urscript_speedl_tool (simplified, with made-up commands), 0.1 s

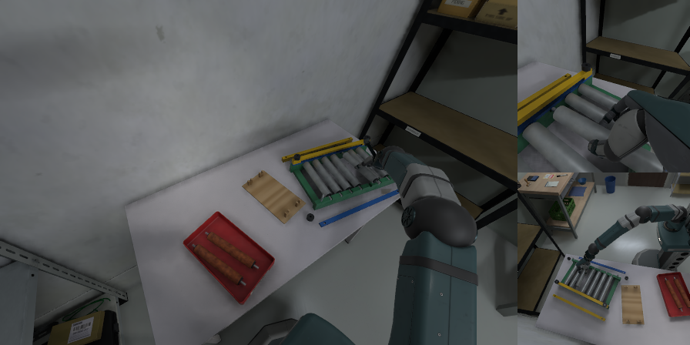R 456 660 615, -37 86 36, 86 18 47, 15, tips 16 26 124, 16 67 126, 6 45 63. Base. Head 48 49. Camera 742, 0 75 66, 100 0 0

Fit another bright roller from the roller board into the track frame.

speedl(in_tool([-0.005, 0.005, 0.032, 0.00, 0.00, 0.00]), a=5)
rq_move(255)
set_thumb([0.000, 0.000, 0.000])
set_index([0.000, 0.000, 0.000])
set_middle([0.000, 0.000, 0.000])
set_base([0.000, 0.000, 0.00])
set_head([0.00, 0.00])
